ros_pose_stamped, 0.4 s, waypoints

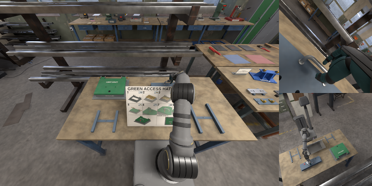R 674 -130 95, 17 -1 -98, 98 -1 17, 17, tips 13 19 104, 13 60 105, 6 37 62. Base. Head 0 49. Camera 18 159 677, 66 0 -75, 0 -100 0
pose: {position: {x: 0.6737, y: -0.1297, z: 0.0949}, orientation: {x: 0.708, y: 0.701, z: 0.058, w: 0.065}}
gripper: {position: 0.0168}
thumb: {thumb_x: 0.0126, thumb_y: 0.0188, thumb_z: 0.1044}
index: {index_x: 0.0130, index_y: 0.0597, index_z: 0.1053}
middle: {middle_x: 0.0057, middle_y: 0.0366, middle_z: 0.0625}
base: {forward: 0.0000, left: 0.0000, turn_left: 0.000}
head: {pan: 0.000, tilt: 0.851}

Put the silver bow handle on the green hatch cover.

pose: {position: {x: 0.6756, y: -0.1298, z: 0.0853}, orientation: {x: 0.705, y: 0.704, z: 0.062, w: 0.062}}
thumb: {thumb_x: 0.0133, thumb_y: 0.0191, thumb_z: 0.1044}
index: {index_x: 0.0133, index_y: 0.0601, index_z: 0.1054}
middle: {middle_x: 0.0056, middle_y: 0.0367, middle_z: 0.0618}
base: {forward: 0.0000, left: -0.0004, turn_left: 0.000}
head: {pan: -0.002, tilt: 0.850}
